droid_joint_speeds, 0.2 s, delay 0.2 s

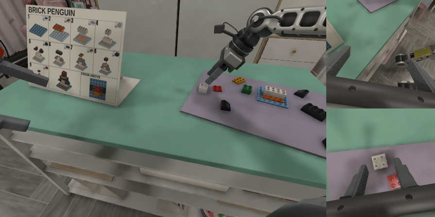R joints -44 112 34 88 -53 56 -44, 499 -388 71, 33 35 -87, 73 -68 0, 49. L joints 61 41 -32 104 -69 90 -41, 413 100 181, -8 -78 -62, -99 16 -7, 110. Torso joints 274. Base. Camera 117 -33 354, 68 -30 -67, -40 -92 0

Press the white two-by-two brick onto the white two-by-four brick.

[-0.04, 0.02, 0.03, -0.04, 0.06, 0.02, -0.04, 0.55, 0.00, 0.00, 0.00, 0.00, 0.00, 0.00, 0.00, 0.00, 0.000, 0.000, 0.000, 0.00]
